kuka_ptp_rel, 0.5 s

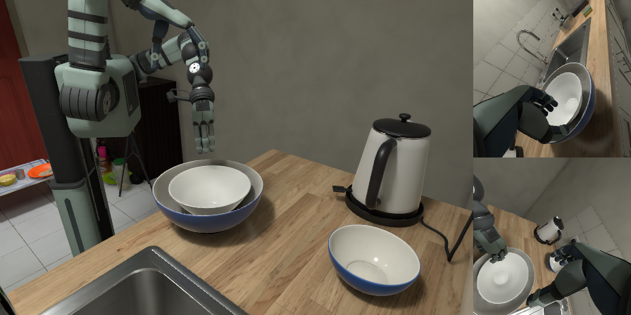R joints 169 -10 -82 102 -80 -40 -3, 334 -404 363, 0 0 -100, 100 -1 0, 77, tips 13 -6 104, 18 84 106, 3 84 105, -10 85 102. L joints 114 -15 85 80 37 -9 -67, 362 -293 144, 4 -16 -99, -6 99 -16, 36, tips 12 -13 104, 18 -62 105, 4 -62 105, -11 -62 102. Torso joints 731. Camera 398 -987 443, 7 90 -43, 100 -8 0

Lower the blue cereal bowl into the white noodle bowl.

R: PTP_REL {A1 -10.93, A2 5.60, A3 3.56, A4 1.91, A5 9.26, A6 16.63, A7 -6.81}
R: GRIP(47.2)
R: SET_thumb({thumb_x 0.2, thumb_y 9.3, thumb_z 0.0})
R: SET_index({index_x -0.1, index_y -9.7, index_z 0.1})
R: SET_middle({middle_x 0.1, middle_y -10.1, middle_z 0.0})
R: SET_ring({ring_x 0.1, ring_y -12.1, ring_z 0.0})
L: PTP_REL {A1 7.84, A2 6.56, A3 6.60, A4 12.48, A5 13.85, A6 8.23, A7 23.48}
L: GRIP(74.0)
L: SET_thumb({thumb_x -0.2, thumb_y 16.4, thumb_z 0.2})
L: SET_index({index_x 0.1, index_y -17.2, index_z 0.1})
L: SET_middle({middle_x -0.1, middle_y -17.4, middle_z 0.1})
L: SET_ring({ring_x -0.1, ring_y -17.4, ring_z 0.2})
